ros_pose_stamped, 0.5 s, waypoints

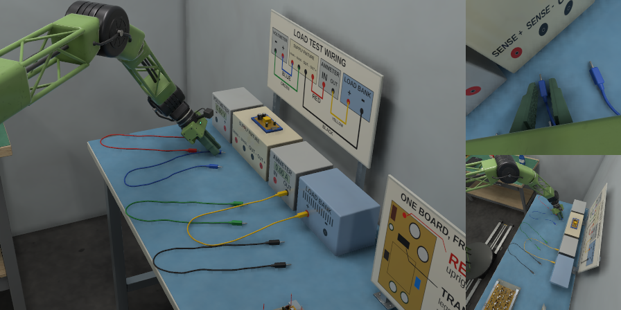R 1139 -24 7, 27 -62 -74, -92 -40 0, 22. Base. Camera -373 -924 1015, 75 42 -50, 50 -87 2
pose: {position: {x: 1.1393, y: -0.0237, z: 0.0075}, orientation: {x: 0.781, y: -0.510, z: 0.302, w: 0.199}}
gripper: {position: 0.0220}
base: {forward: 0.0000, left: 0.0000, turn_left: 0.000}

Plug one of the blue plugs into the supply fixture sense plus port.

pose: {position: {x: 1.1401, y: -0.0231, z: 0.0073}, orientation: {x: 0.781, y: -0.509, z: 0.303, w: 0.198}}
gripper: {position: 0.0000}
